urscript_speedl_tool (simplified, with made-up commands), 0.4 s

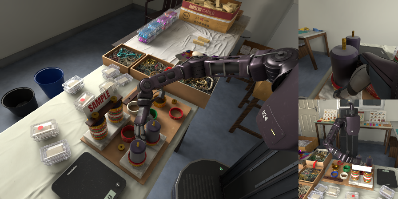R 54 620 378, 48 76 -44, -61 -8 -79, 75, tips 15 -3 104, 18 88 104, 3 82 105, -11 89 102, -23 86 87. Base. Camera 693, 6 73 68, 100 -8 0

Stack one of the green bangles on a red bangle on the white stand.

speedl(in_tool([0.035, 0.004, -0.042, 0.00, 0.00, 0.00]), a=5)
rq_move(5)
set_thumb([-0.003, -0.004, 0.000])
set_index([0.000, -0.007, 0.001])
set_middle([0.000, 0.003, 0.001])
set_ring([0.000, -0.012, 0.000])
set_little([0.000, -0.003, 0.002])
set_base([0.000, 0.000, 0.000])
